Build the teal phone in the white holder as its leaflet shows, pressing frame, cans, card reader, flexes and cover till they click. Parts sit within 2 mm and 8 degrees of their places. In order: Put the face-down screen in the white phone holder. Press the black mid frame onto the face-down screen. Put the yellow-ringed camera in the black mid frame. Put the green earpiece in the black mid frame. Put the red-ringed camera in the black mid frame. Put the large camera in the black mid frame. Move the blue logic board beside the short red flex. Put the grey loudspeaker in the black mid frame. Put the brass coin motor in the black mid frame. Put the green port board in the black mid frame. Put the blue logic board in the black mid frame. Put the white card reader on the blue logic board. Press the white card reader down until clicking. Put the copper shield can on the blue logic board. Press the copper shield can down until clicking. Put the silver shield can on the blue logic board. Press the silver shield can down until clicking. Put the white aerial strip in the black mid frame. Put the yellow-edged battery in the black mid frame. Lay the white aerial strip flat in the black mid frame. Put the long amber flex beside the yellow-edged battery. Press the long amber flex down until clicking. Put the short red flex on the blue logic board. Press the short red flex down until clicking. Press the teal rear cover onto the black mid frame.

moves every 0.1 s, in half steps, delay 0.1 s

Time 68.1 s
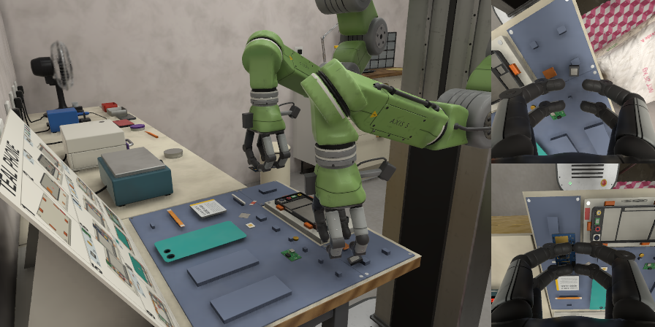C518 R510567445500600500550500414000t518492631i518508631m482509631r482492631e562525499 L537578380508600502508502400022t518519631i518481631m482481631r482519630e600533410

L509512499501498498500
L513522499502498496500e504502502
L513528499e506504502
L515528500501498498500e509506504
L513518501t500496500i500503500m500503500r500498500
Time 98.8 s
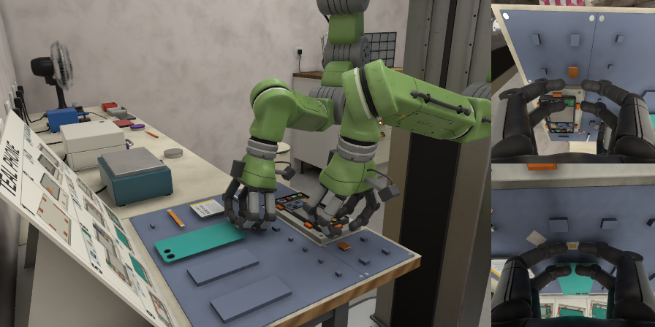C518 R496585412473595485550500413013t518486630i518515630m482509628r482491628e554539485 L540578395489598518414500450021t518518630i518482630m482482630r482519630e615531416

R504500502m500499500r500501500
R504484502
R510466507
R537454525i500494497r500499500
R569456547i500495498m500501501r500499501
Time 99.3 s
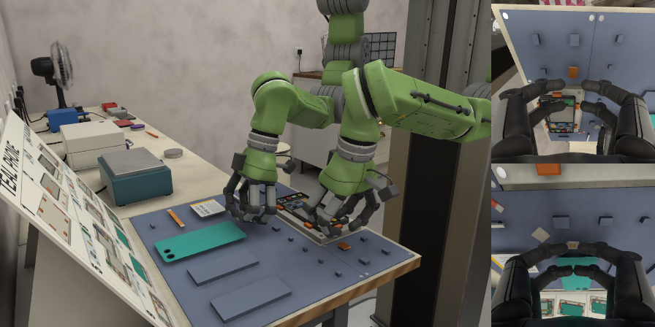C518 R498581413473595485550500413012t519486631i518514631m482508628r482492628e554538486 L539578395490598518414500450021t518518630i518482630m482482630r482519630e615531416

R593470563i500495497m500501500
R603486570i500494497m500500499r500501500
R602502567t500505497m500499499
R587510557t500506497i500492496m500498499r500503499
R558518538m500498500
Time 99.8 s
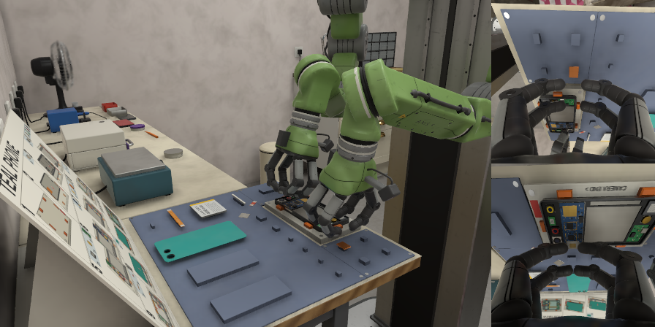C518 R521576429473595484550500413012t519486631i518514631m482508627r482492628e566538505 L540578395489598518414500450021t518518630i518482630m482482630r482519630e615531416

R533520520
R515514506t500505498i500493497m500500501r500500501
Rt500504499i500495498m500502502r500498502
Rm500502501r500498501
hold
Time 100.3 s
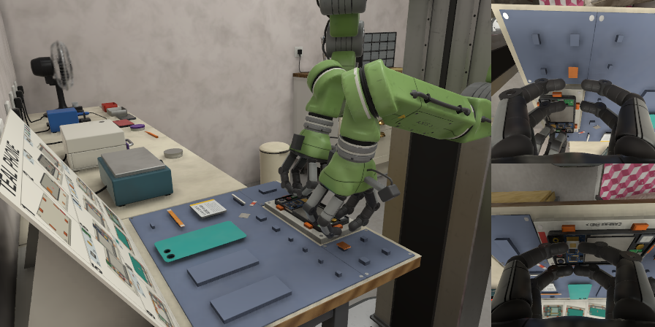C518 R527579433473595485550501413012t519487632i518514631m482508629r482492629e568538513 L539578395490598518414500450021t518518630i518482630m482482630r482519630e614531416

Rt500503498r500498500
R504502502i500496498m500501500
R503506499t500502498
R503506499
R503506499i500497498
Rt500501500i500499500
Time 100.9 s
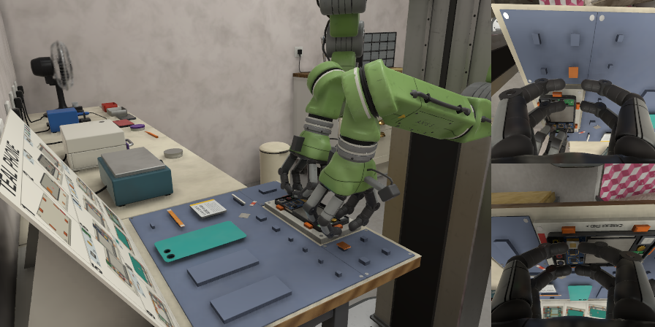C518 R527580433473595485550501413012t519486631i518514631m482510629r482490629e568538513 L539578395489598518414500450021t518518630i518482630m482482630r482519630e614531416

Rt500500501i500501500
Rt500499500i500502500m500501500r500499500
Rt500497500i500503500m500502500r500497500
Rt500495500i500504500m500507501r500494501
Rt500497499i500502500r500494501
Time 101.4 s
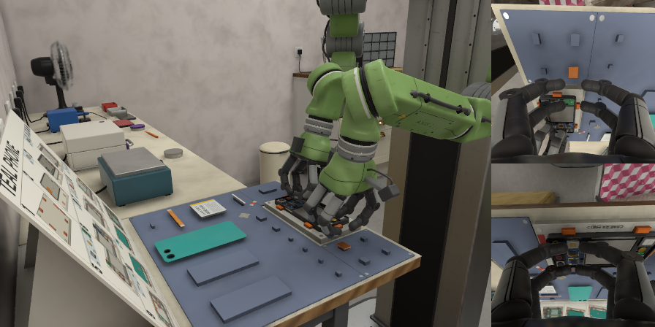C518 R527581433473595485550501413015t519485632i518516631m482510629r482489629e568539513 L539578395489598518414500450021t518518630i518482630m482482630r482519630e614531416

Rm500505501
hold
hold
R503498499
R503496499t500504500i500496499m500498500r500503500
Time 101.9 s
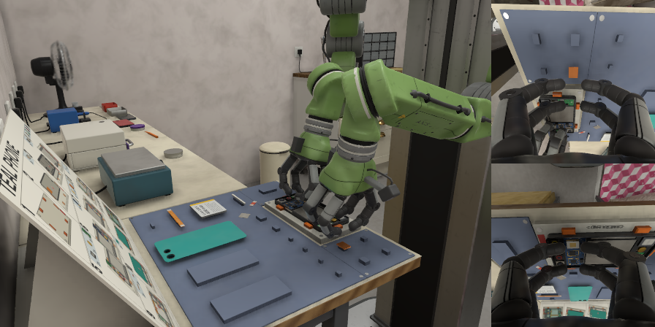C518 R527581433473595485550501413020t519482631i518518631m482517630r482483630e568539513 L539578395489598518414500450021t518518630i518482630m482482630r482519630e614531416

R501496498t500506500i500494499m500496500r500505500
R501496498503500499500t500506500m500495500
R499498497504500495500t500504500i500495500m500495500r500505500
R499500497504500491500t500503500i500495500m500495500r500505500
R497500497504500491500t500503500i500495500m500495500r500505500
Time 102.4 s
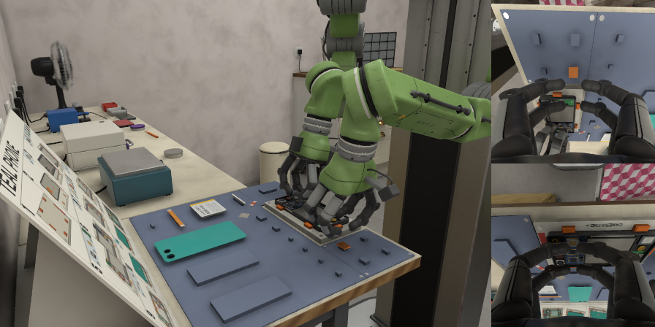C518 R527580433476596487550501413006t519489631i518512631m482511630r482489630e568538512 L539578395489598518414500450021t518518630i518482630m482482630r482519630e614531416

R499500497504500491500t500503500i500495500m500495500r500505500
R499500497503500493500t500504500i500495500m500495500r500505500
R501502498t500504500
R501506498503500499500t500501499i500498499m500498499r500502499
R503510499t500502498i500496497m500496497r500505497
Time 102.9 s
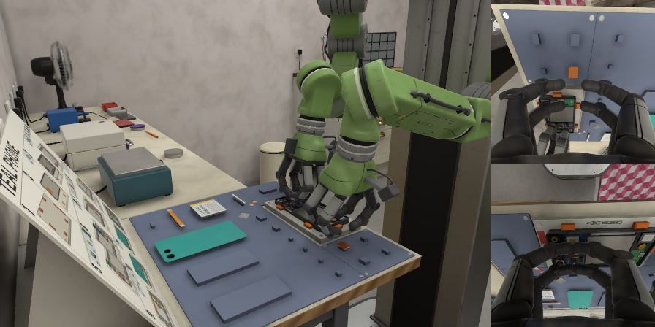C518 R526581433482598489550500413000t519493631i518507631m482507631r482494631e567538508 L539578395489598518414500450021t518518630i518482630m482482630r482519630e615531416

R503512499i500495497m500495497
R504514502t500503498i500495497m500494497r500506497
R502514501t500504498i500493497m500493496r500507496
R502518501
Rr500507496
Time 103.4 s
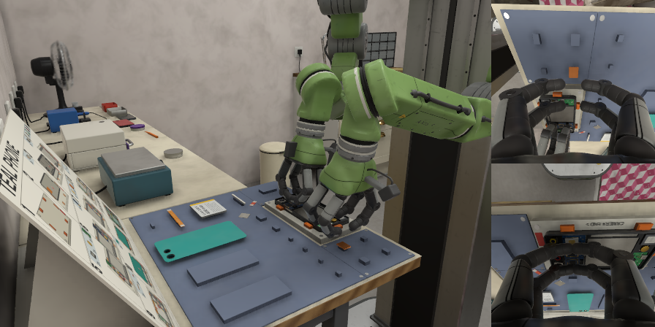C518 R526582432482598490550500413000t519494629i518505629m482506630r482494631e567538508 L540578395489598518414500450021t518518630i518482630m482482630r482519630e614531416

hold
hold
R503496503t500504500 L501506498
R500472504499498502500i500494499m500494497 L503512499
R494432508500486500500t500501500i500498499m500497498r500503498 L503520499
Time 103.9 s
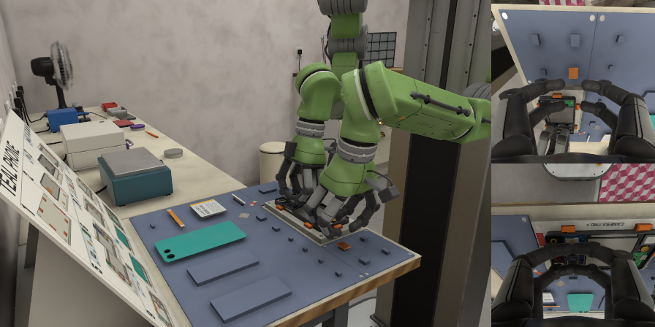C518 R526581433483598490550500414000t519494630i518505630m482506630r482494631e567538507 L539579395490598518414500450021t518518630i518482630m482482630r482519630e614532416

R487402516503470499500t500496499i500504499m500503499r500496499 L504526500
R472400529504450495500t500493500i500508500m500508500r500492500 L504524500
R457418540507430494500t500493500i500508500r500492500 L502516501t500496500i500503500m500502500r500498500
R450444546509420493500t500496501i500506501 L502508501t500494500i500505500m500504500r500495500
R449464548510418496500e490462478 Lm500504500
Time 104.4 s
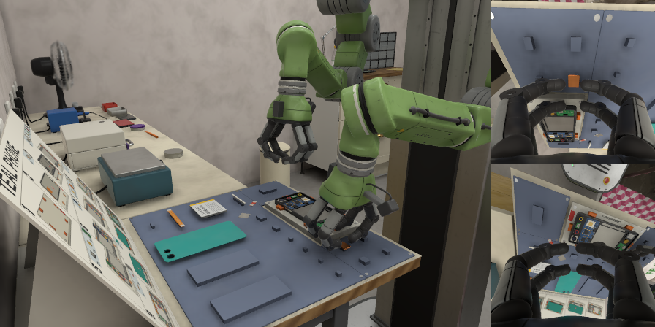C518 R519560440491599487581500441010t519486630i518513630m482513630r482487630e567528506 L540584395490598518414500450017t518516630i518483630m482482630r482518630e615534416

R448482550512418497500e482482475 Lt500497500i500505500m500504500r500495500
R447494549512418498500e475490476 Lt500498500i500504500m500504500r500496500
R446498551513418501500e476486479 Lt500501500i500502499m500501500r500499500e500500500
R444500554512420503500e477486484 Lt500499498i500505497m500503498r500497498e498504499
R444502554512426503500e474492485
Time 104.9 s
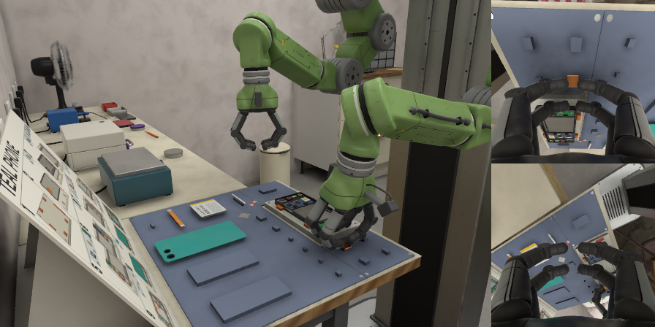C518 R505557453501600494599500511013t519486631i518514631m482514630r482486630e563522500 L540584395489598518414500450011t518513631i518486631m482487630r482512630e615533417

R447506553509434504500e478496491 Lt500496498i500506497m500504498r500496498e498504499
R458508543507454505500
R472508529505476504500
R487504514
hold
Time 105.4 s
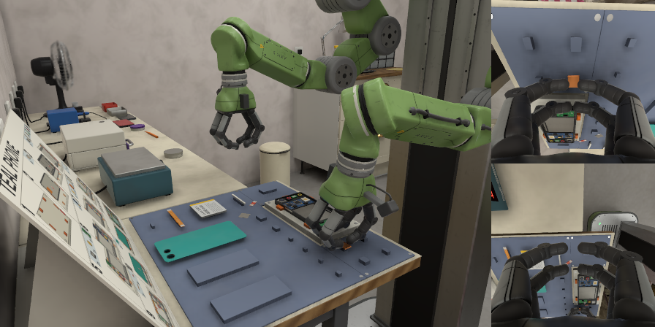C518 R494559464500600500586500551013t519486631i518514631m482514630r482486630e558521498 L540584395489598518414500450011t518513630i518487630m482491628r482508628e615534417

hold
R503500499500498500500
hold
hold
R503498499 L501484503
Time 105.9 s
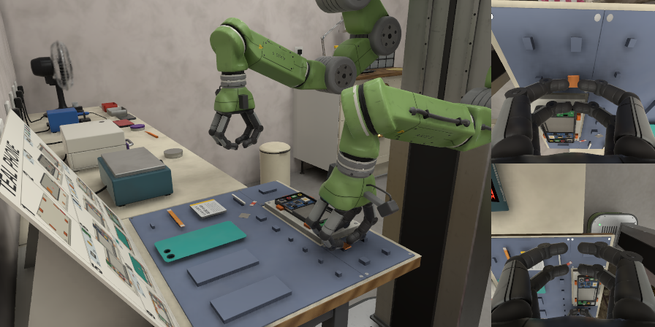C518 R493559465500600500586500551013t519486631i518514631m482514630r482486630e558521498 L540584395490598518414500450011t518513630i518487630m482491628r482508628e615534417

L498470510
L488464538
L477468569
L470476591
L464486604
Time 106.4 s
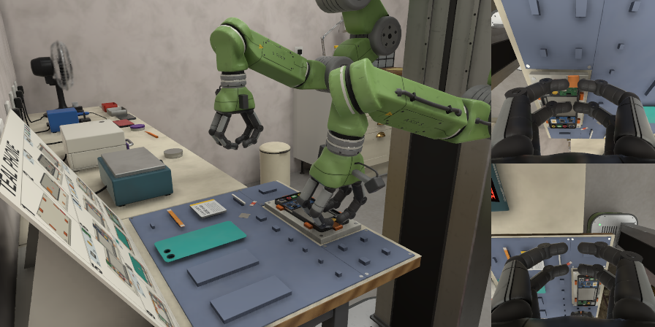C518 R493559464500600500586500551013t519486631i518514631m482514630r482486630e558521498 L536577405489598517414499450011t518513630i518487630m482491628r482508628e615533416

L463496608
L461500607
L467506597
L472512581
L484516552
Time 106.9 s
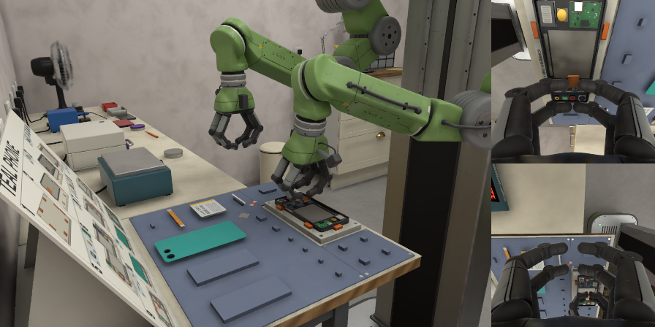C518 R493559464500600500586500551013t519486631i518514631m482514630r482486630e558521498 L526577431490598517414500450010t518513630i518487630m482491628r482508628e608535415

L493516525
L499512508
hold
hold
hold
hold
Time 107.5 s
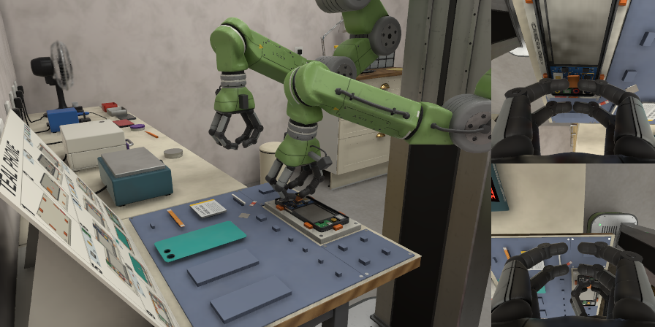C518 R493559464500600500586500551013t519486631i518514631m482514630r482486630e558521498 L524580437489598518414500450010t518513630i518487630m482491628r482508628e605537416

L504500500497500501500
L504502502495502502500
L504506502
L504508502497500501500t500497498i500504498
L503506499t500499499i500501499
L503502499t500501500i500499500m500499500r500501500
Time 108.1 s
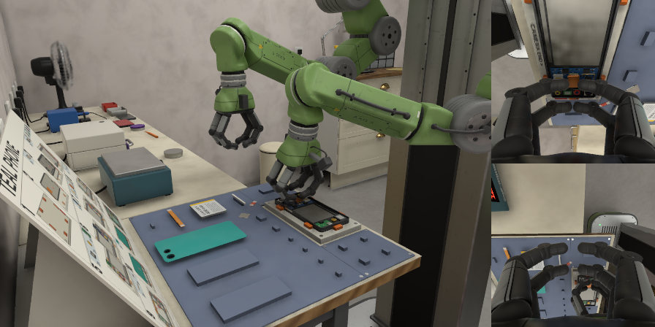C518 R493559464500600500586500551013t519486631i518514631m482514630r482486630e558521498 L524581437489598515413498450010t518513630i518487630m482491628r482508628e606537416

Lt500502500m500498500r500502500
Lt500503500i500498500m500497500r500503500
Lt500503500i500497500m500494501r500506501
Lm500494502r500506502
Lr500505502
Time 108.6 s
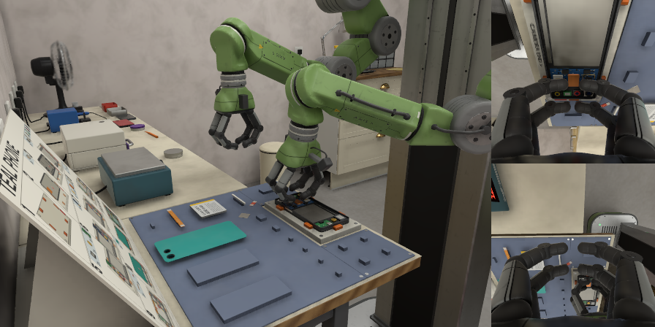C518 R493559464500600500586500551013t519486631i518514631m482514630r482486630e558521498 L524581437489598515413497450015t518516630i518485630m482488628r482511628e606537416

hold
Lr500502501
L503496499m500499501
L502494501t500496500i500503500m500502501r500498500
Lt500495500i500505500m500504500r500495500
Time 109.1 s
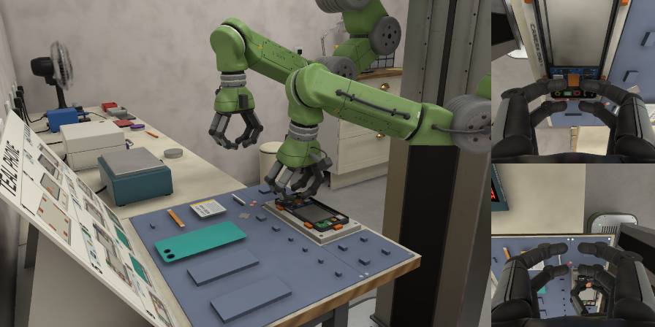C518 R493559464500600500586500551013t519486631i518514631m482514630r482486630e558521498 L524581437489598515413498450016t518516630i518484630m482484630r482516630e606537416

Lt500495500m500505500
L500500500503500499500t500496500i500505500m500505500r500495500
Li500505500m500505500r500495500
L499498502503500499500t500497500i500505500m500505500r500495500
L501498503504500500500t500497500i500505500m500505500r500495500
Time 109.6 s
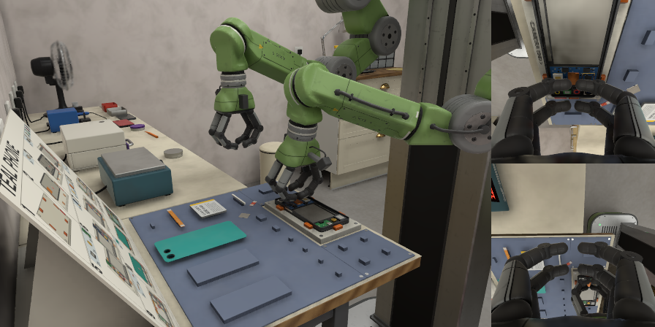C518 R493559464500600500586500551013t519486631i518514631m482514630r482486630e558521498 L524581437489598516413499450004t518510630i518491631m482491630r482509630e605537416

Lt500496500i500505500m500505500r500496500
L502500501t500496500i500503500r500497500
L502504501t500500499i500502499m500502499r500498499
L503508499t500498498i500505497m500505497r500495497
L503510499
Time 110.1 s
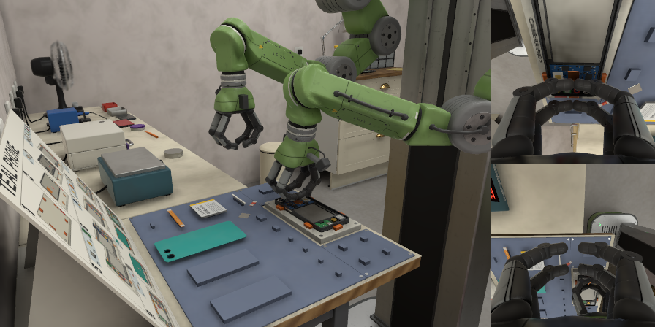C518 R493559464500600500586500551013t519486631i518514631m482514630r482486630e558521498 L524581438490598518413500450000t518508631i518494631m482494631r482507631e605537416

L503510499i500504498
L503512499t500496498i500506497m500507496r500493496
L503516499
Lt500497499
hold
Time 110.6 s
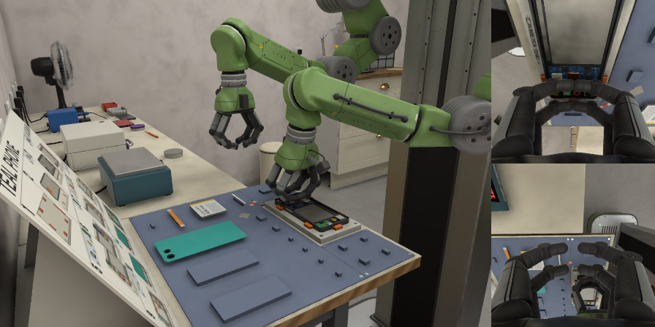C518 R493559465500600500586500551013t519486631i518514631m482514630r482486630e558521498 L523582438489598517413499450000t518507629i518495629m482494631r482506631e605538416

hold
L504496500
L499478497502496501500m500506497r500494497
L472466488502474501500t500501500i500500499m500501498r500499498
L442468478502452501500t500508500i500491500m500492499r500508499
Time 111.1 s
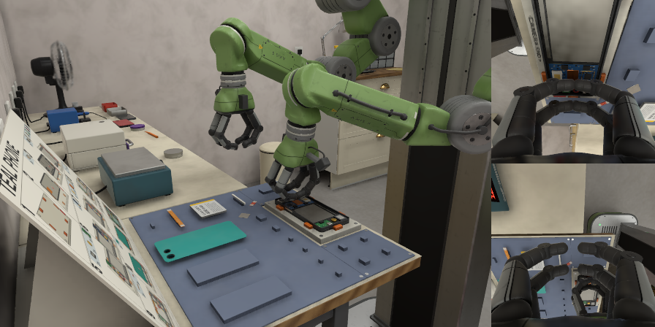C518 R493559464500600500586500551013t519486631i518514631m482514630r482486630e558521498 L523580437489598517415500447000t518507630i518495630m482494631r482506631e605537416

L421480471500436500500t500513502i500485501m500486500r500514500
L410492466500432500500t500511501i500486501
L409500468500436500500m500491501
L419506470499448502500m500496500
L444508478499466502500
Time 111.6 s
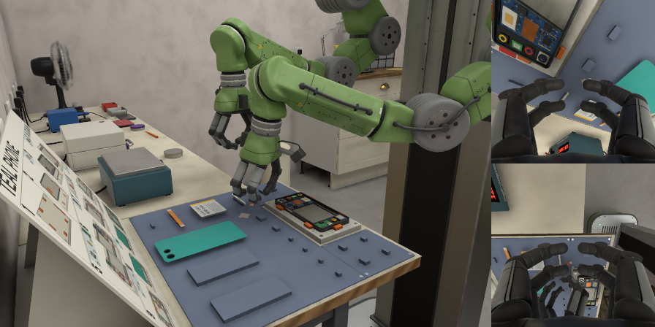C518 R493559464500600500586500551013t519486631i518514631m482514630r482486630e558521498 L501577430483598510455501411024t518520631i518480631m482480631r482520631e588536417

L469506487499484502500
L487502495
hold
hold
L503500499
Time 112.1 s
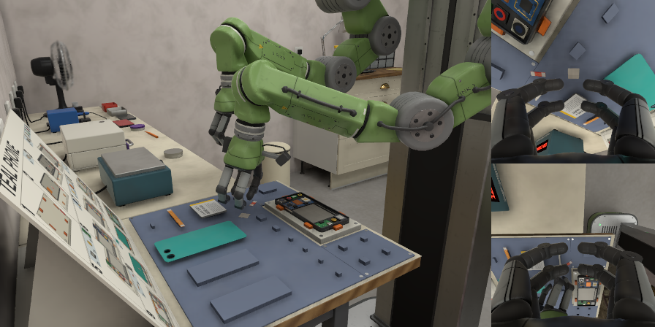C518 R493559464500600500586500551013t519486631i518514631m482514630r482486630e558521498 L494578427481598507466500406025t518521631i518479631m482479631r482520631e581535417

hold
L503506499
L502514501
L502526501
L503532499
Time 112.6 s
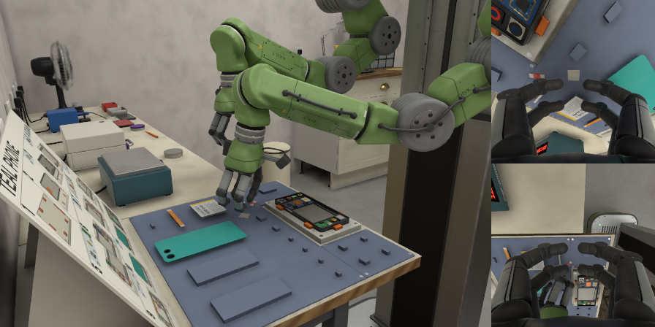C518 R493559464500600500586500551013t519486631i518514631m482514630r482486630e558521498 L494581427481598507465500406025t518521631i518479631m482479631r482520631e581536418

L503530499502498501500
L503520499t500495500i500503500m500503500r500497500
L503510499t500493500i500505500m500505500r500495500
Li500505500m500505500r500495500
Li500505500m500505500r500495500
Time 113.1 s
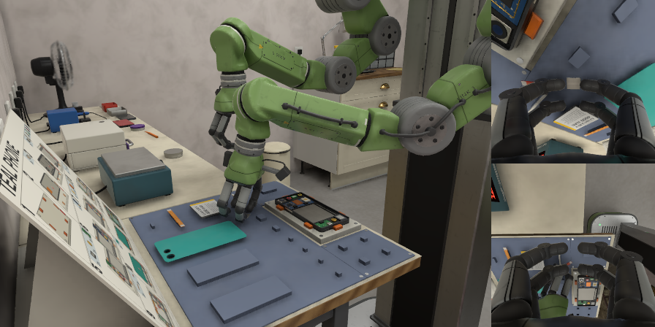C518 R493559464500600500586500551013t519486631i518514631m482514630r482486630e558521498 L494586427481598507466500406017t518515631i518482630m482483631r482517631e582537417

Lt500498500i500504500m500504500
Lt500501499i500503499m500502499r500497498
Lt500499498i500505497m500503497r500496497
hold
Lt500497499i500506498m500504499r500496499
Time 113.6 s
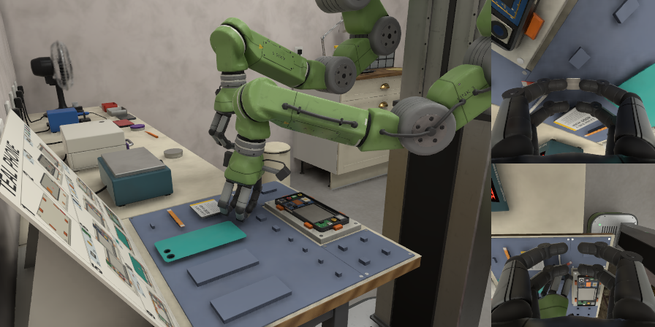C518 R493559465500600500586500551013t519486631i518514631m482514630r482486630e558521498 L494586427481598507466501406015t518515630i518484630m482488629r482511629e582537417

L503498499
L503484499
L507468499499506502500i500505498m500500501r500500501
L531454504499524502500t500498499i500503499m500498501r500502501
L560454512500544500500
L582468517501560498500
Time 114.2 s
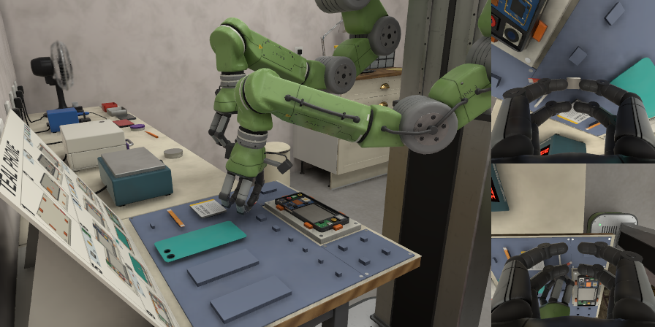C518 R493559464500600500586500551013t519486631i518514631m482514630r482486630e558521498 L496581427480598508460500408014t518515631i518485630m482490629r482509629e584537417

L590484519501568498500t500496499i500505499m500501500r500499500
L585498519501564498500i500505498m500502499
L572506515501556498500t500496498i500506497r500498499
L548514510501538498500t500496498i500507497m500502499r500498499
L528516505500520500500m500501500
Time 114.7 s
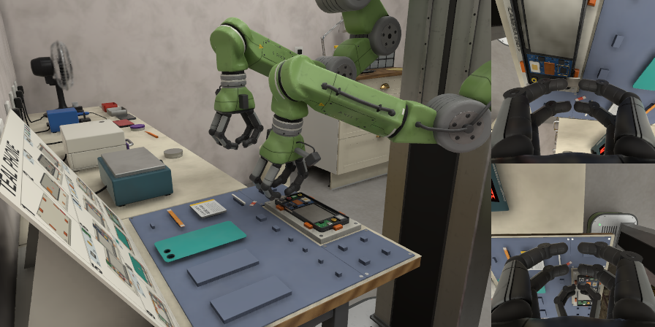C518 R493559464500600500586500551013t519486631i518514631m482514630r482486630e558521498 L518577433489598518417500445014t518514631i518485631m482491629r482509629e600537416

L512512503500508500500t500497499i500505498m500500501r500500501
Lm500499501r500501501
Lr500502501
Lt500498498i500504498m500498500
Lm500498501r500502501
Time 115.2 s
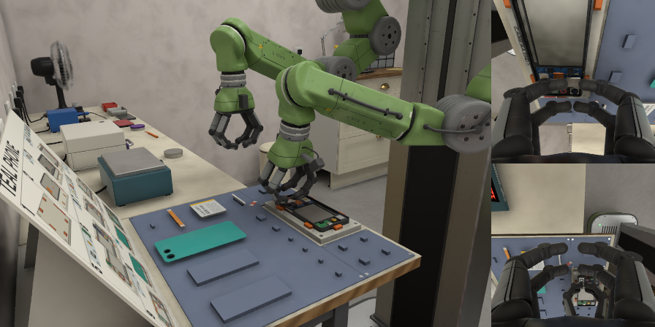C518 R493559464500600500586500551013t519486631i518514631m482514630r482486630e558521498 L520579433490598518414500450014t518515632i518485631m482491629r482509629e601537416

L504500500496500498500t500498499i500503499
L504504500494500498500
L502508501t500498499i500504498
L502510501497500501500i500503499
L503506499497500501500t500499500i500501500
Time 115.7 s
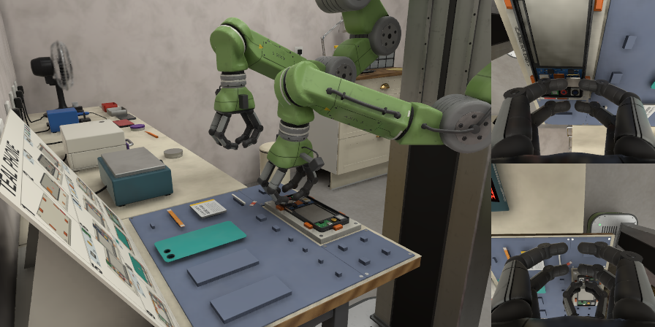C518 R493559464500600500586500551013t519486631i518514631m482514630r482486630e558521498 L520580433491598516414500450014t518515631i518485632m482489630r482510630e601537416

Lt500501500i500499500
Lt500502500i500498500m500498500r500502500e497482501
Lt500503500i500497500m500497500r500503500
Lt500504499i500495499m500493500r500508500
Li500497499
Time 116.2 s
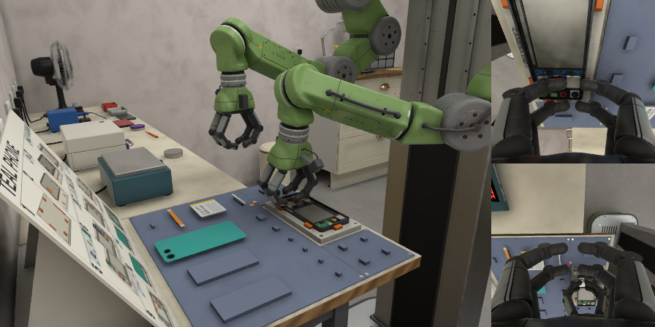C518 R493559464500600500586500551013t519486631i518514631m482514630r482486630e558521498 L520581433491598515414499450018t518516631i518483632m482488630r482512630e601536416

Li500499499
hold
Lm500499500
L503496499
L503494499500498500500t500496500i500503500m500502500r500498500
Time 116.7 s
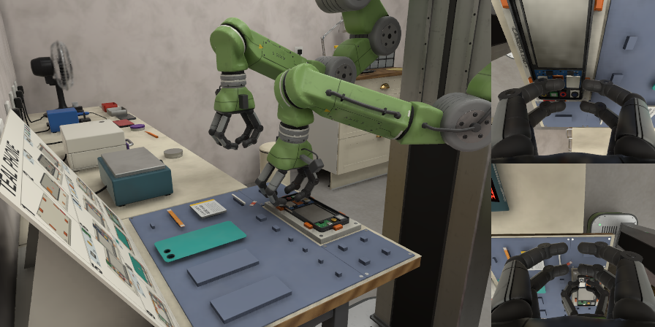C518 R493559464500600500586500551013t519486631i518514631m482514630r482486630e558521498 L520581433491598515414499450023t518520630i518481631m482482630r482519630e601536416

L503490499500492500500t500494500i500505500m500505500r500496500
L503486499500482500500i500505500r500496500
L502488496502470501500t500497500i500505500m500505500r500496500
L501494494502462501500t500497500i500505500m500505500r500496500
L501500494500458500500i500505500m500505500r500496500
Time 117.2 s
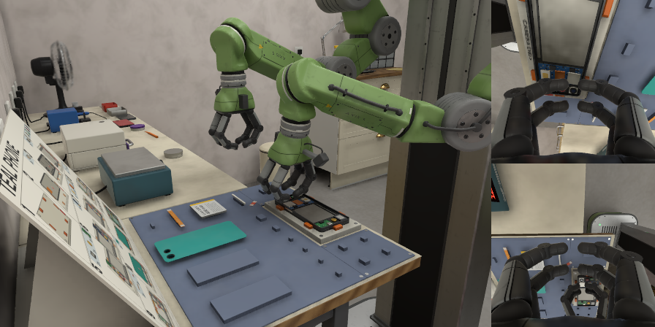C518 R493559464500600500586500551013t519486631i518514631m482514630r482486630e558521498 L520579433488598514423500436011t518513630i518487631m482487630r482514630e602536416

L498500495500456500500t500497500i500505500m500505500r500496500
L501500494502456501500t500496500i500505500m500505500r500496500
L501498494502456501500t500496500i500505500m500505500r500496500
L501498494500456500500t500496500i500504500r500495500
L498500495499456502500t500496500r500495500
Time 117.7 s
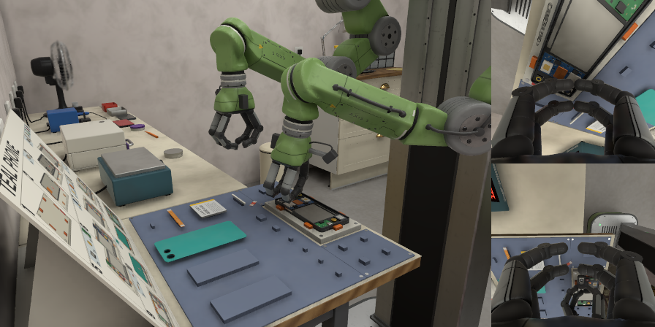C518 R493559464500600500586500551013t519486631i518514631m482514630r482486630e558521498 L519579431484598509454500411000t518508631i518494631m482494631r482508630e603538416

L498500495501456503500t500499499i500503498m500502499r500498499
L501500494502456501500t500498498i500505497m500505498r500497498
L501498494500458500500
L501500494499458502500r500496498
L500500496499456502500
